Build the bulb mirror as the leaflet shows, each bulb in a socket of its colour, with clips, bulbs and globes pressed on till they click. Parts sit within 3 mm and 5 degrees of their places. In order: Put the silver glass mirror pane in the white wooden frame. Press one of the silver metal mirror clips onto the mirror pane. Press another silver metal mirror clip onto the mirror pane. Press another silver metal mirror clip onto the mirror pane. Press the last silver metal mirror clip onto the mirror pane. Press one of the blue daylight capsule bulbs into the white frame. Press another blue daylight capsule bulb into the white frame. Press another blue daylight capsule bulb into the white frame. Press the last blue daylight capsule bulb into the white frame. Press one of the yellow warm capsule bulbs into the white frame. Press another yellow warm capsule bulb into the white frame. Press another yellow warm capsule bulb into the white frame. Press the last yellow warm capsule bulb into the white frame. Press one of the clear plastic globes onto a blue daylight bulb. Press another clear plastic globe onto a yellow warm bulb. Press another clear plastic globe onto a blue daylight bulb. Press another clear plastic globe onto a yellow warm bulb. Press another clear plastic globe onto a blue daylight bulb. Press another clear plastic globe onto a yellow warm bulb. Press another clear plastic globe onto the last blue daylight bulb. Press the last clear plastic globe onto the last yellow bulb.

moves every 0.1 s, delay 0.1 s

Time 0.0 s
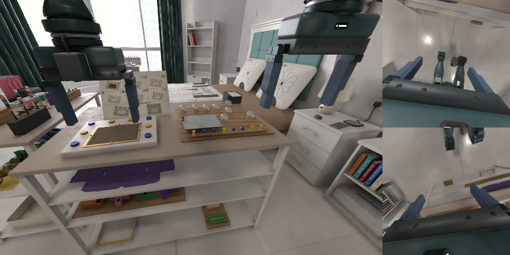C529 R548525315500600500400500490110e603489266 L457534315500600499599500511110e402491266 E494529

hold
R500498500 L500498500
R500493500e500493500 L500493500e500493500
R500486500e500486500 L500486500e500486500
R500480500e500480500 L500480500e500480500
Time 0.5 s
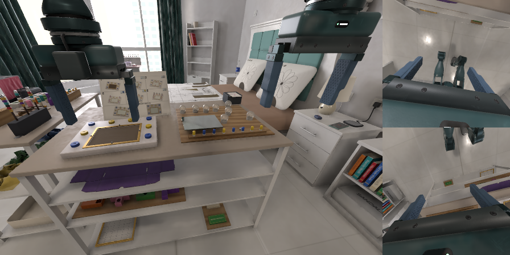C529 R548524315500600500400500490110e603490266 L457534315500600499599500511110e402492266 E494529

R500475500e499477500 L500475500e501478500
R500474500e498476500 L500474500e501477500
R500475500e499477500 L500475500e501477500
R500478500e500478500 L500478500e500478500
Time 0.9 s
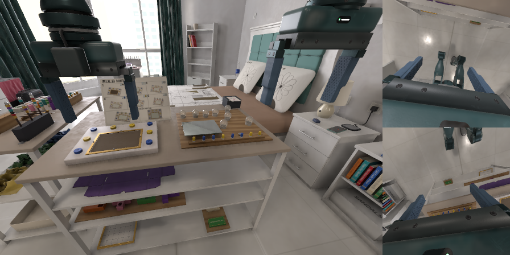C529 R548523315500600500400500491110e602490266 L457532315500600499599500511110e403492266 E494529

R500479500e500478500 L500479500e500478500
R500480500e500479500 L500480500e500479500
R500480500e500480500 L500480500e500479500
R500480500e500479500 L500479500e500479500
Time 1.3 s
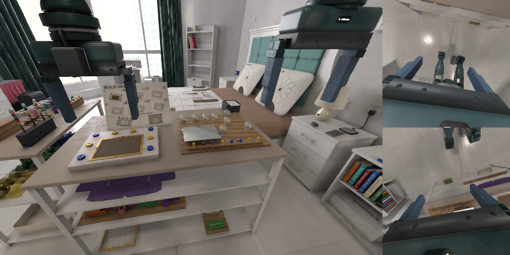C529 R548523315500600500400500490110e602490266 L457532315500600499599500511110e403492266 E494529

R500480500e500479500 L500479500e500479500
R500478500e500479500 L500479500e500479500
R500479500e500479500 L500480500e500479500
R500481500e501480500 L500481500e499480500
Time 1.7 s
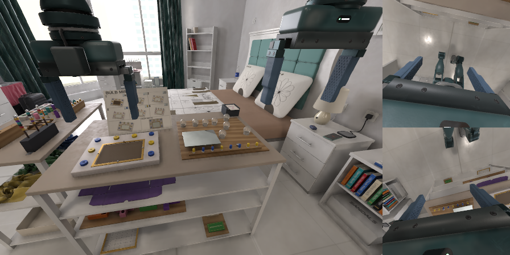C529 R548523315500600500400500490110e602490266 L457532315500600499599500511110e403492266 E494529

R500484500e502481501 L500484500e499481500
R500490500e502486501 L500490500e498485500
hold
hold
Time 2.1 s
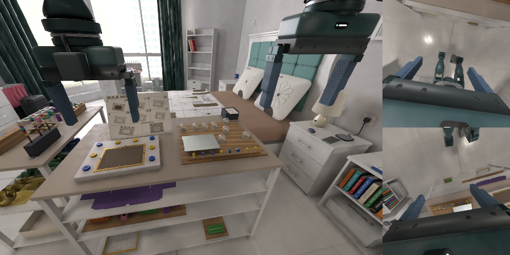C529 R548525315500600500400500490110e603490266 L457534315500600499599500510110e402492266 E494529

hold
hold
hold
B502500500
B509501501
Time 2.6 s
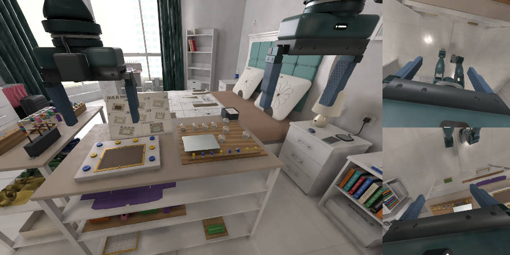C529 R548525315500600500400500490110e603489266 L457534315500600499599500511110e402491266 E494529

B520501502
B533502504
B544503505
B552503506
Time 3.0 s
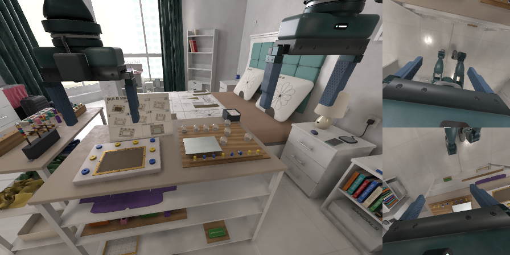C529 R548525315500600500400500490110e603489267 L457534315500600500599500510110e402491266 E494529

B559504507
B565504507
B567504508
B566504508
